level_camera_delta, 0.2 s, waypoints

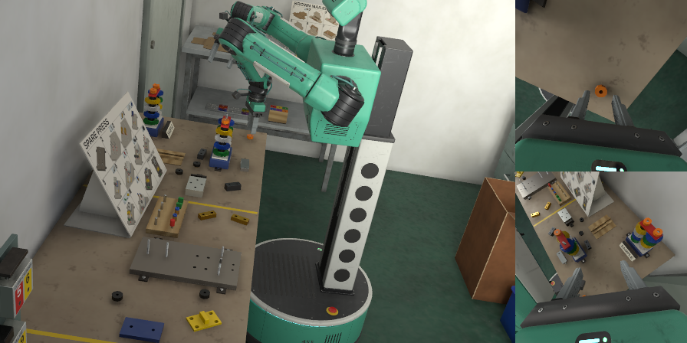R -39 668 2148, -28 82 -51, -87 0 48, 73. L 118 923 2166, 0 100 0, -28 0 96, 42. Base. Camera 1771, 7 46 89, 99 -15 0

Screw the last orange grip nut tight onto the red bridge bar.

R500500500 L498524499 B500500500
